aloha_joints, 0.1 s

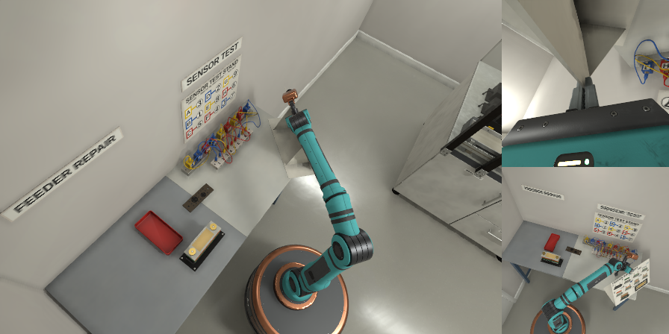R joints 34 -2 92 -33 48 4, 611 -473 259, 33 -70 -63, 52 69 -50, 3. Camera 302 538 1339, 22 -48 -85, -77 -62 15
[0.586, -0.043, 1.614, -0.570, 0.838, 0.074, 0.02]

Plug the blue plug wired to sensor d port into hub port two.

[0.561, -0.059, 1.599, -0.582, 0.876, 0.090, 0.00]
